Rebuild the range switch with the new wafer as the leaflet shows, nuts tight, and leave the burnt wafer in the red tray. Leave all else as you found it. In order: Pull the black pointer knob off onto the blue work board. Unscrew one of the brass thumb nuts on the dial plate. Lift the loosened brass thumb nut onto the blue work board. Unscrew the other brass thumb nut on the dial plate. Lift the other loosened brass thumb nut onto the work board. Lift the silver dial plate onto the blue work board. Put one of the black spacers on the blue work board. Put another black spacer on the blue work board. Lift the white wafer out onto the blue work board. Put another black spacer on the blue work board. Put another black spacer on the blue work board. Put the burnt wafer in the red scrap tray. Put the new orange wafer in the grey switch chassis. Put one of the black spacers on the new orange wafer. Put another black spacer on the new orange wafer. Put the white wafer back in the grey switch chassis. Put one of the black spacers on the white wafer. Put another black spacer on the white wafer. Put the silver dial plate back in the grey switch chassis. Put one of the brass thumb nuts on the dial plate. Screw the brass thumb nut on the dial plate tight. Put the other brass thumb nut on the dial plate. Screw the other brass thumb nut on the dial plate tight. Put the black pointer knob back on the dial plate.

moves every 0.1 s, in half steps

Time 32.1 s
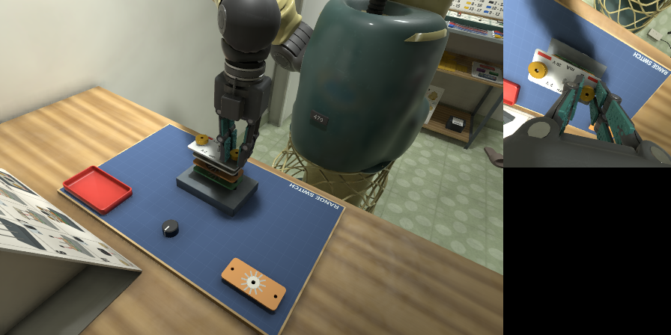C540 R500587367499600500596501473022e463485472

R502496499501386498500e430564498
R502496499500386500500
R502496499498386499500e441564495
R502496499501386498500
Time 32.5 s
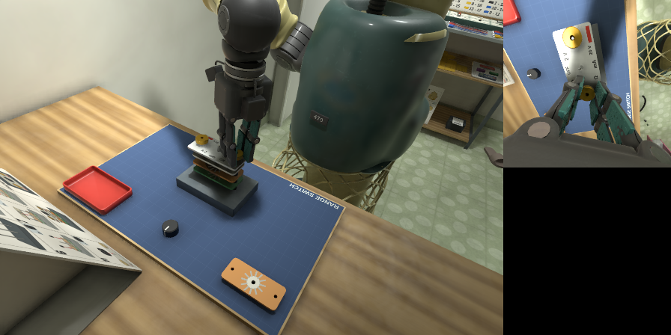C540 R500587367498600500583501556022e450498471

R502496499501388498500e452558492
R503496497501390498500
R502496499501394498500e461554490
R502496499500394500500
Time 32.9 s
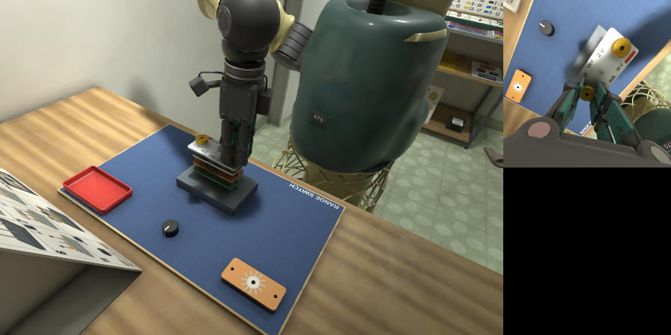C540 R500587367499600500524500597022e441509469

R502496499501390498500e467554490
R502496499501392498500
R502496499500392500500e474550488
R502496499500392500500
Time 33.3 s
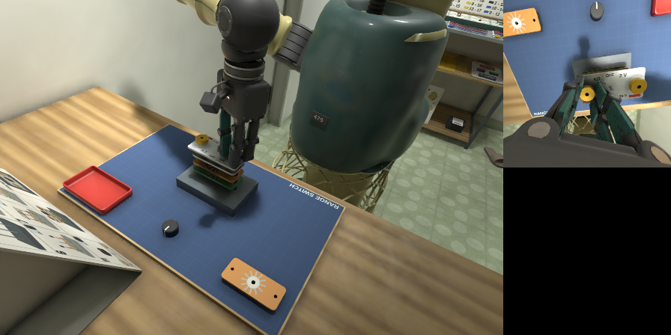C540 R500587367499600500437499577022e435520467

R502496499500392500500e479546487
R502496499500396500500
R502496499502396501500e485542487
R502496499502396501500
